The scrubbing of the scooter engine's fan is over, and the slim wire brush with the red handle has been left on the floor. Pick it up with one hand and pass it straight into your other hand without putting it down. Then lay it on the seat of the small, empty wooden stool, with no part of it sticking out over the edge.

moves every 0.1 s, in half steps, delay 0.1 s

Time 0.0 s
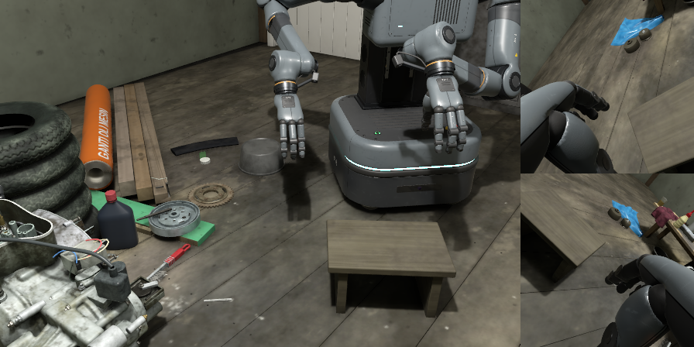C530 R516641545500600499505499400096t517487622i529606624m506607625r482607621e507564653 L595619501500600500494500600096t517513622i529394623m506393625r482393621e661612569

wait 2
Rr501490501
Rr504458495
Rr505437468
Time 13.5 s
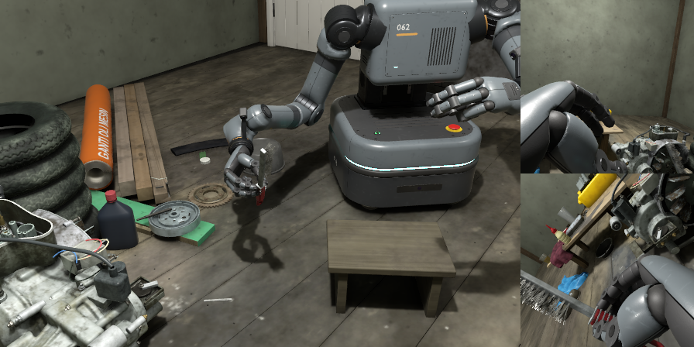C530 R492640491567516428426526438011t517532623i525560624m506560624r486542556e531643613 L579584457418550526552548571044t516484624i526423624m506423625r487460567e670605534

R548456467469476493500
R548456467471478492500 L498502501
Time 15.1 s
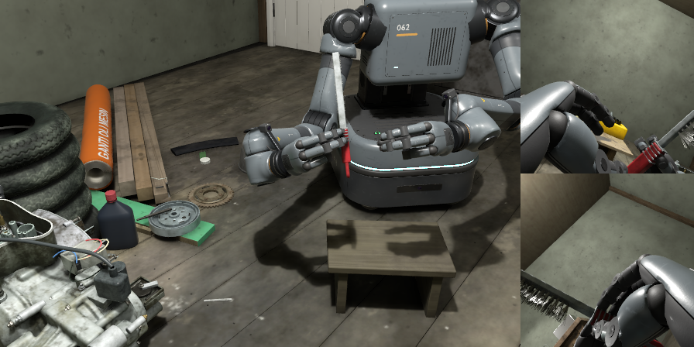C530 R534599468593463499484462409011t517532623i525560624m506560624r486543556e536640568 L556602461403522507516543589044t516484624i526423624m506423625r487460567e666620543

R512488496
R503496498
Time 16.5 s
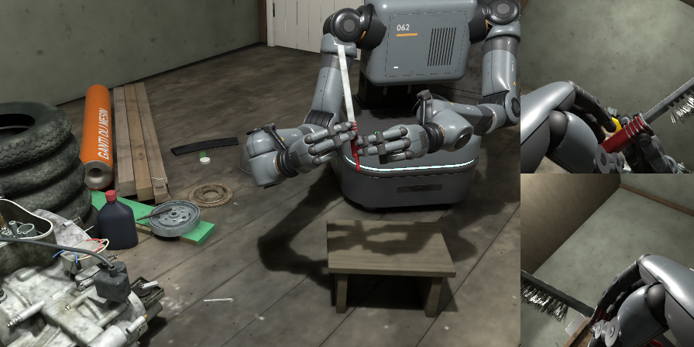C530 R537596467593462504487459410011t517532623i525560624m506560624r486543556e537639565 L545604463402522504512539591024t517473624i525432624m506434625r487460567e653624548

Lt500495500i500504500m500501500e499498498
Lt500495499i500504500
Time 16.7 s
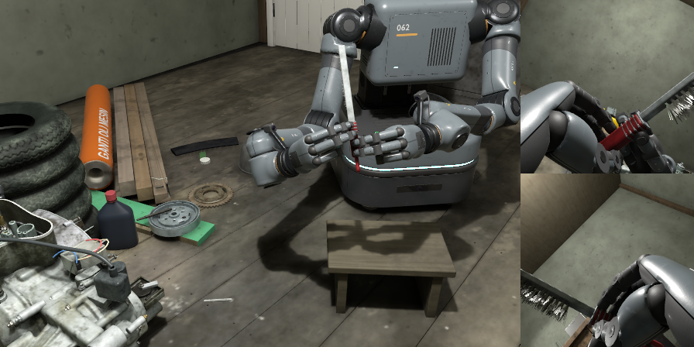C530 R537597467593462504487459410011t517532623i525560624m506559624r486543556e537639565 L544605463402522504512539591018t517470624i525435624m506436625r487460567e653624547

Lt500499499i500504500m500499499
Lt501489497i500505499m500507498r500500499
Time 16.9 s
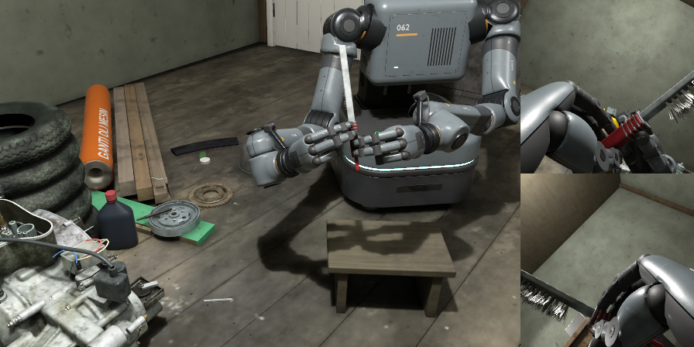C530 R537596467593462504487459410011t517532623i525560624m506559624r486543556e537639565 L544605463402522504512539591016t517468624i525436625m506436625r487460567e653623547

Lt503474490i499512496m500515494r500500497
Lt506462481i498519492m500520491
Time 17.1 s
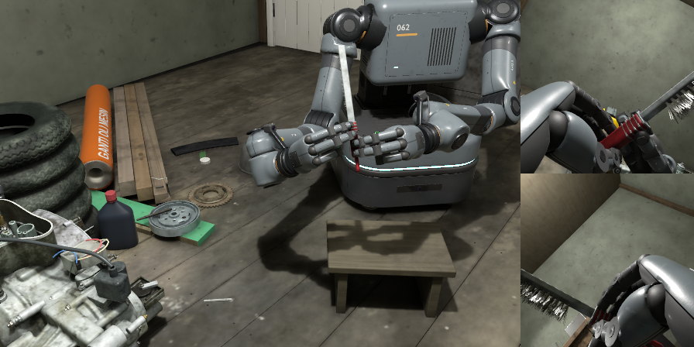C530 R537597467593462504487459410011t517532623i525560624m506559624r486543556e537639565 L544605463402522504512539591015t517468623i525437625m506436624r487460566e653623547

Lt506462479i498520491m500520490r500500497
Lt506462480r500500497
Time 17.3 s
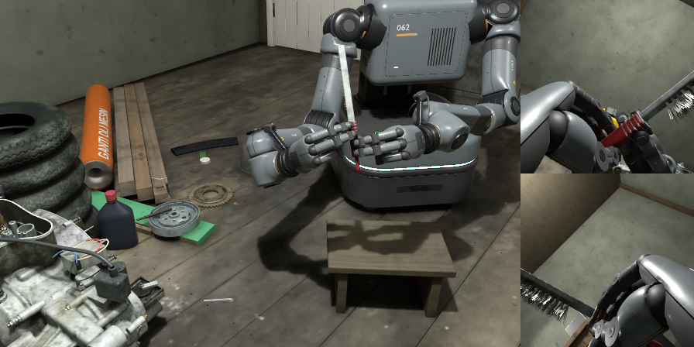C530 R537596467593462504487459410011t517532623i525560624m506559624r486543556e537639565 L544605463402522504512539591012t516466623i525438624m506438624r487460564e653623547

Lm500520490r500500497
Lr500500497
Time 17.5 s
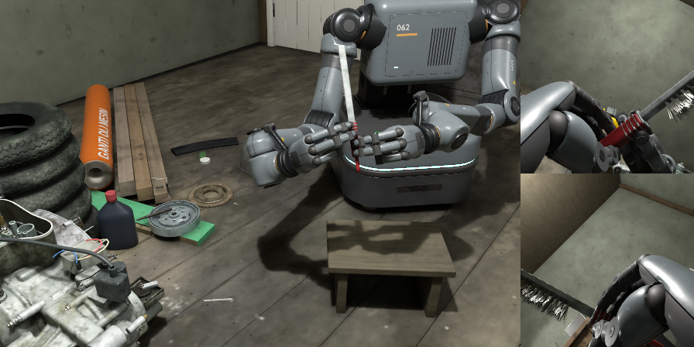C530 R537596467593462504487459410011t517532623i525560624m506559624r486543556e537639565 L544605463402522504512539591011t516465623i525437624m506437624r487460562e653623547

Lr500500497
hold
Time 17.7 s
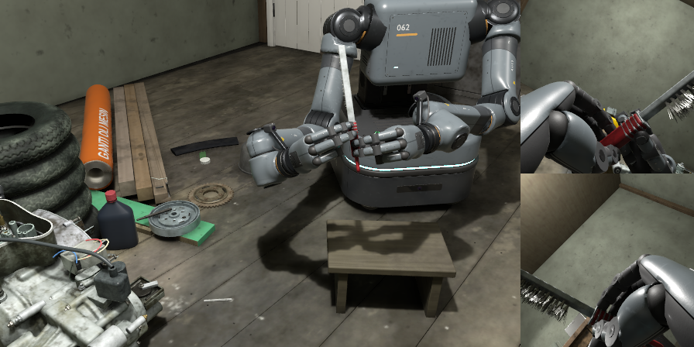C530 R537596467593462504487459410011t517532623i525560624m506559624r486543556e537639565 L544605463402522504512539591011t516465623i525438624m506437624r487460561e653624547

Rt503526490i499486495m500486493 Lr500499498
R498500501t501506499i500497499m500496499
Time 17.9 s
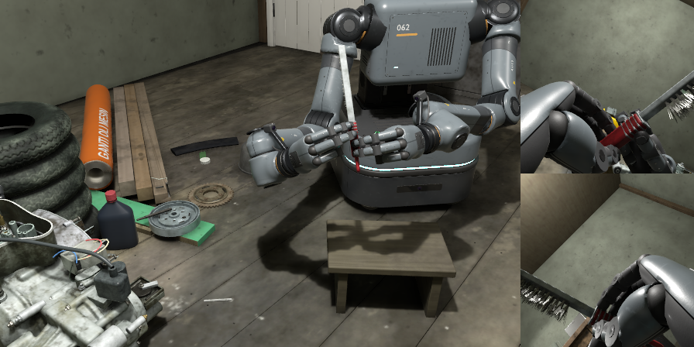C530 R537596467593462504487459410011t517532623i525560624m506559624r486543556e537639565 L544605463402522504512539591011t516465623i525438624m506437624r487460559e653624547

Rt500499500i500501500m500501500
Rt500499500i500502500m500501500 Lr500499499
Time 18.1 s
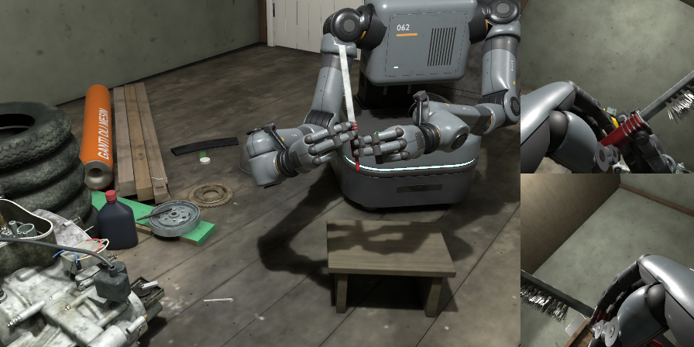C530 R537597467593462504487459410013t517531623i525560624m506560624r486543556e537639565 L544605463402522504512539591011t516465623i525438624m506437624r487459558e653623547

R496500501t500499500i500502500m500502500
R478500502t500499500i500502500m500502500
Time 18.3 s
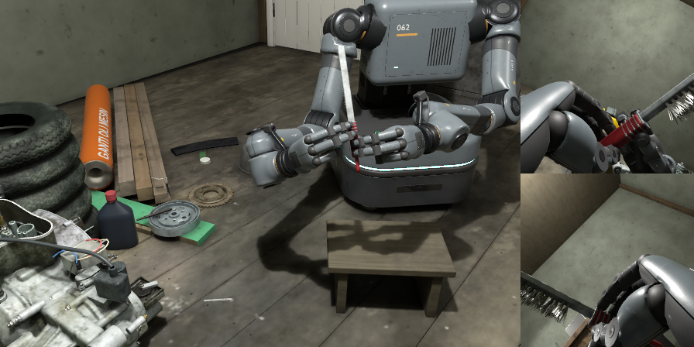C530 R537597467593462504487459410016t516529624i525562624m506561625r486543556e537639565 L544605463402522504512539591011t516465623i525438624m506437624r487458557e653623547

R458500505498500501500t501495499i501506500m500507499r500499502 L503500500500500497500
R440494511499500506500t501490499i501512500m500512499r500499505 L511510501500500490500e516500495
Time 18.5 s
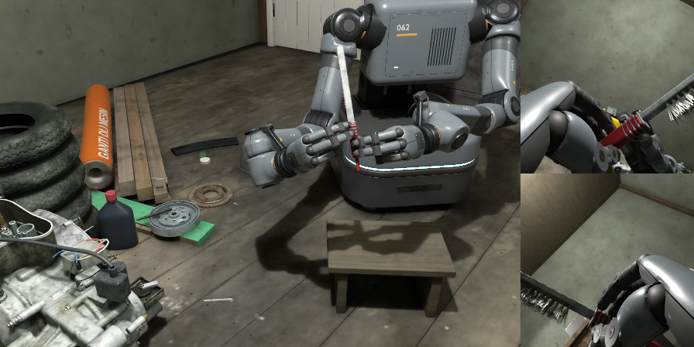C530 R535597467593462504487459410018t516528624i525563624m506562625r486543556e536639564 L544605463402522504512539591011t516465623i525438624m506437624r487458557e653623547

R427482517503502510500t500486500i502516500m500516500r500499505 L521520504500500480500e529498492
R429464523504502518500r500499505 L531530504499500473500e538498493
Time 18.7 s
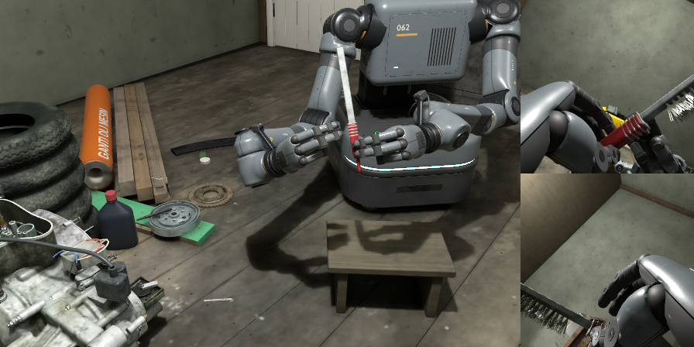C530 R528596468593464504488458410028t517524623i525568625m506568624r487542558e532637564 L545606463403525503513538591011t515465623i525438624m506437624r487458557e654624547

R437454526503504523500r500499505 L538536506500500467500e541498494
R448456525503504523500r500499504 L542542505499500463500e547492489
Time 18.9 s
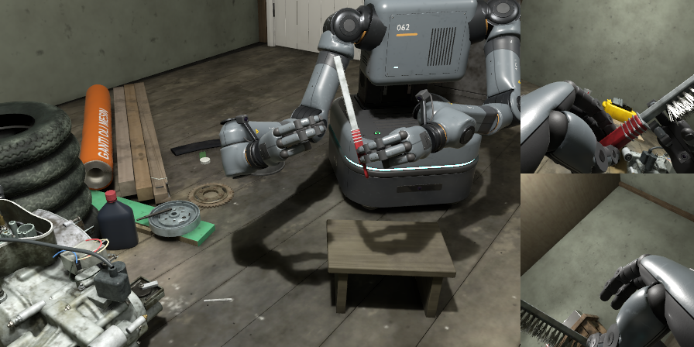C530 R520593470595470503490459410046t517516623i526578625m506578624r487542562e526635564 L548610463406535503517537591011t515465623i525438624m506437624r487458557e658623546

R458466520505502519500r500499503 L542540505499500463500e549486485
R468476515503502513500 L543540507499500463500
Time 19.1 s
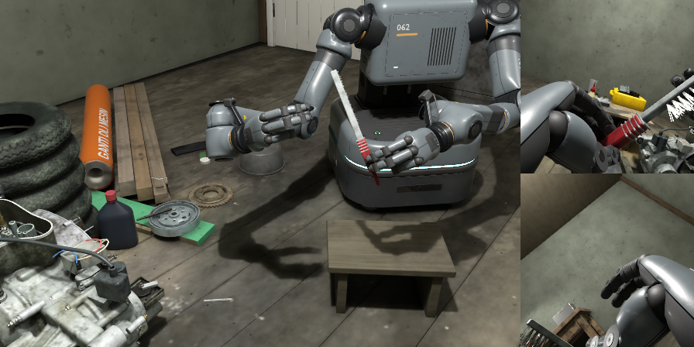C530 R515588473598479501492459409050t517514623i527580624m506580624r487541565e520632565 L553615464412548503522535591011t515465623i525438624m506437624r487458557e663623545

R477484510502502509500 L543540507499502463500
R488492504 L543540507500502464500
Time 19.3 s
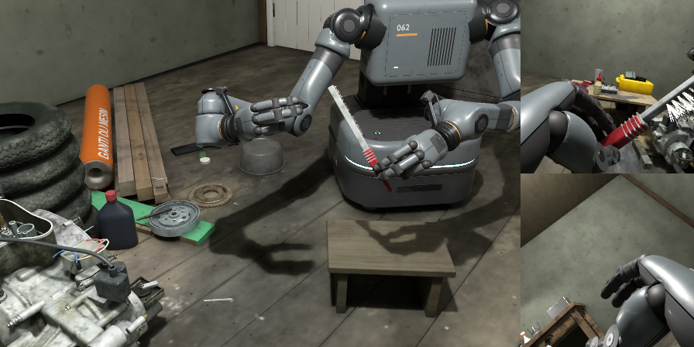C530 R511586475599484500493460409050t517513623i527580624m506580624r487540566e516630565 L558620465420560502526532591011t515465623i525438624m506437624r487458557e668622544

L542540505499502466500
L539540505497500464500
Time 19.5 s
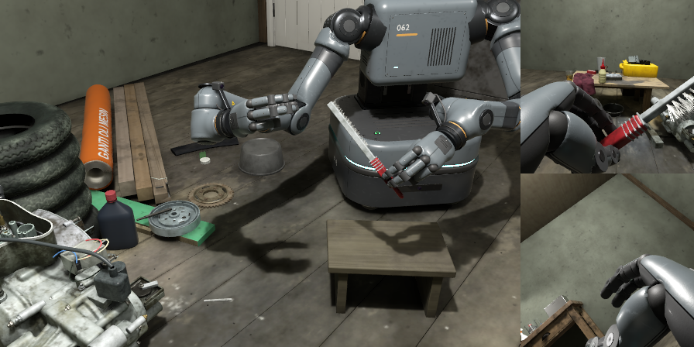C530 R509585475599486499494460408050t517513623i527580624m506580624r487540566e515629566 L563625465429571503531528591011t515465623i525438624m506437624r487458557e672620543

L538542506499500463500t508462480m500521490r500499499
L535542506499500463500
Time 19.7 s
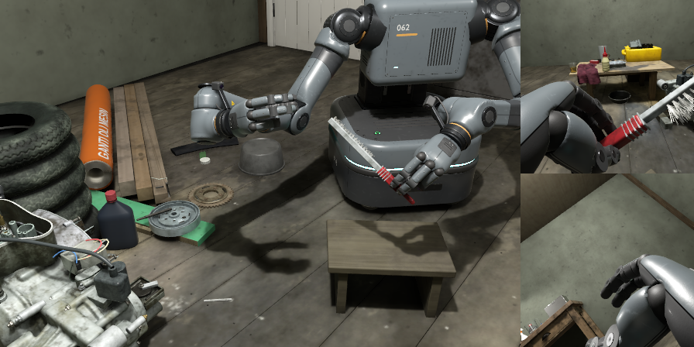C530 R509585475599486499494460408050t517513623i527580624m506580624r487540566e515629566 L568630466440580502535525591011t515465623i525438624m506437624r487458557e675618542

L534542504499500463500
L529544505500502464500
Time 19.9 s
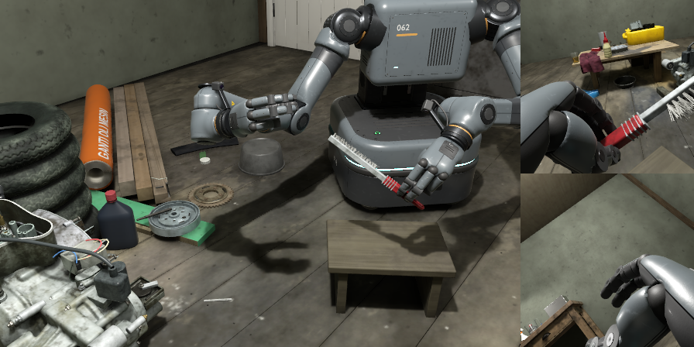C530 R509585475599486499494460408050t517513623i527580624m506580624r487540566e515629566 L572635467452587501538520590011t516466623i525438624m506438624r486457556e676617541

L524544504500502464500
L520544502499500463500
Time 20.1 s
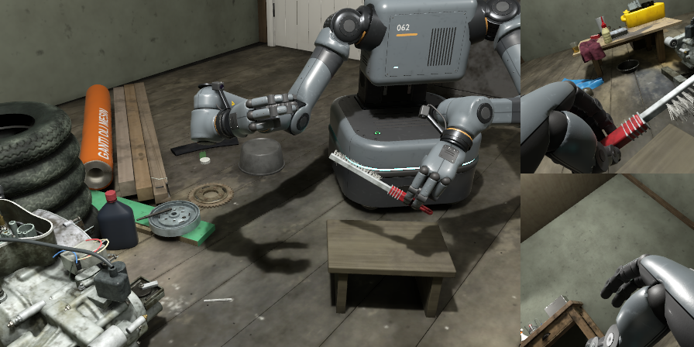C530 R509585475599486499494460409050t517513623i527580624m506580624r487540566e515629566 L576640467464593501541514590011t516466623i525438624m506438624r486457556e677615540

L512542503499500466500
L507538502499500470500
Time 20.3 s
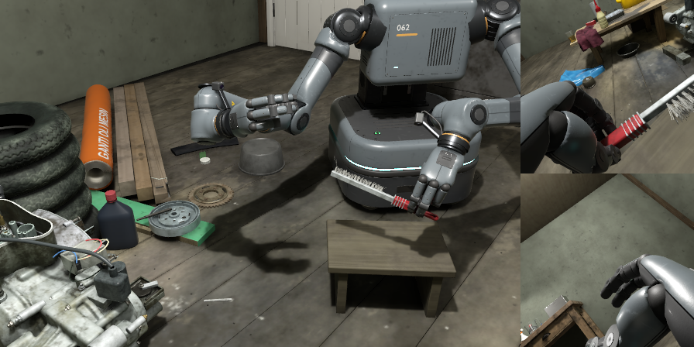C530 R509585475599486499494460408050t517513623i527580624m506580624r487540566e515629566 L579645467478598501542509590011t516466623i525438624m506438624r486457556e675613539

L504532502499500476500
L501522502498500481500
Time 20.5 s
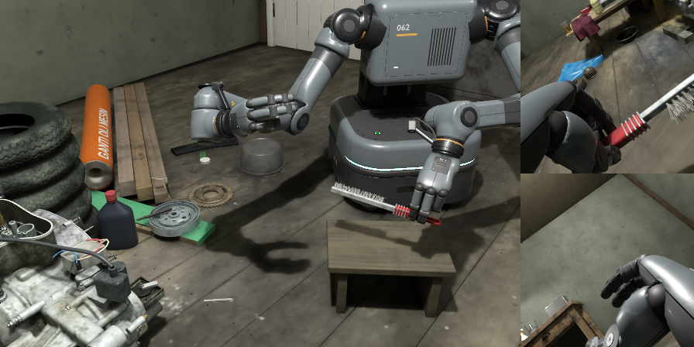C530 R509585475599486499494460408050t517513623i527580624m506580624r487540566e515629566 L580650468490599501543504590011t517466623i525438624m506438624r486457556e673612537

L500514500500500487500
L500506500
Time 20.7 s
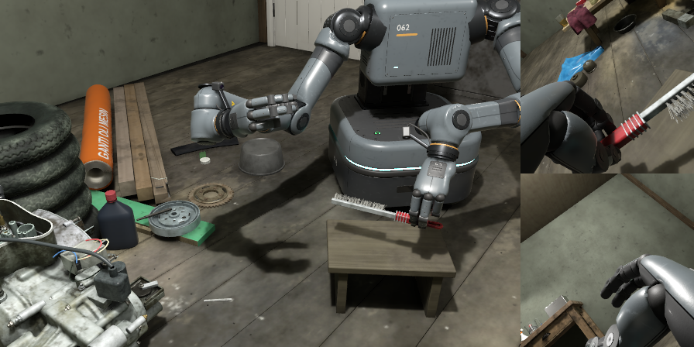C530 R509585475599486499494460408050t517513623i527580624m506580624r487540566e515629566 L581653468497600500543501590011t517466623i525438624m506438624r486457556e670611537

L500502500499500498500
Le503494498
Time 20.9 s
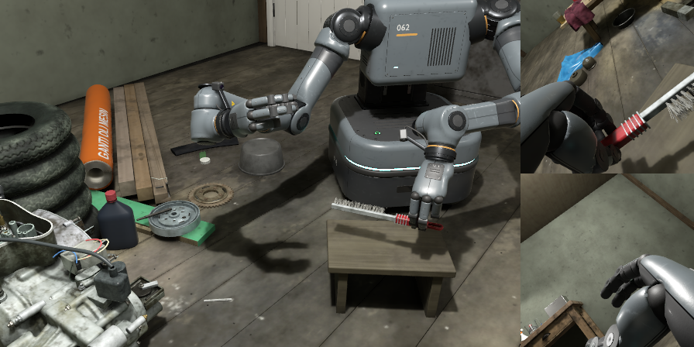C530 R509585475599486499494460408050t517513623i527580624m506580624r487540566e515629566 L581654468500600500543500590011t517466623i525438624m506438624r486457556e669611536

hold
L500498500501500502500
